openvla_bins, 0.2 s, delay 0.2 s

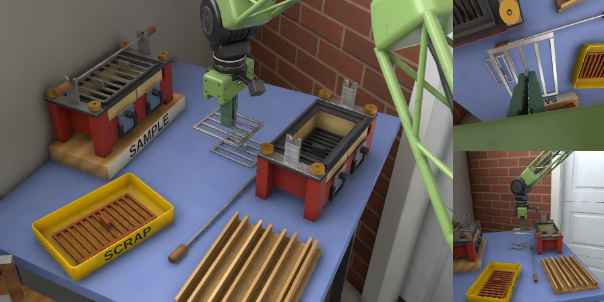R 4 -52 1144, -1 80 60, -57 49 -66, 5. Base. Camera 797, 1 -80 -60

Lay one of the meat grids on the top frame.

161 118 117 128 128 128 0 128 128 128
